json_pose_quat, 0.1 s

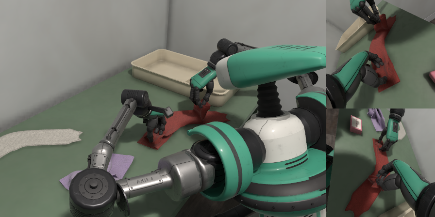R 459 -15 82, -2 -12 -99, 14 98 -13, 0, tips 17 43 123, 23 57 125, 6 54 124, -10 43 56, -22 42 51. L 436 198 19, 0 -2 -100, -53 85 -2, 37, tips 15 -21 124, 24 -73 125, 6 -73 125, -10 -40 66, -22 -39 59. Base. Camera -282 637 644, 72 -46 -52, -51 -86 6
{"right": {"position": [0.459, -0.015, 0.082], "rotation": [0.007, -0.070, -0.995, 0.063], "gripper": 0.000, "thumb": [0.017, 0.043, 0.123], "index": [0.023, 0.057, 0.125], "middle": [0.006, 0.054, 0.124], "ring": [-0.010, 0.043, 0.056], "little": [-0.022, 0.042, 0.051]}, "left": {"position": [0.436, 0.198, 0.019], "rotation": [0.004, 0.274, -0.962, 0.010], "gripper": 0.037, "thumb": [0.015, -0.021, 0.124], "index": [0.024, -0.073, 0.125], "middle": [0.006, -0.073, 0.125], "ring": [-0.010, -0.040, 0.066], "little": [-0.022, -0.039, 0.059]}, "base": [0.000, 0.000, 0.000]}

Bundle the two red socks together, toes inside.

{"right": {"position": [0.462, 0.011, 0.087], "rotation": [0.003, -0.036, -0.996, 0.076], "thumb": [0.017, 0.054, 0.118], "index": [0.022, 0.049, 0.123], "middle": [0.006, 0.050, 0.122], "little": [-0.021, 0.041, 0.051]}, "left": {"position": [0.434, 0.203, 0.034], "gripper": 0.030, "thumb": [0.015, -0.027, 0.124], "index": [0.023, -0.070, 0.125], "middle": [0.006, -0.070, 0.125], "ring": [-0.010, -0.040, 0.065], "little": [-0.021, -0.039, 0.059]}}
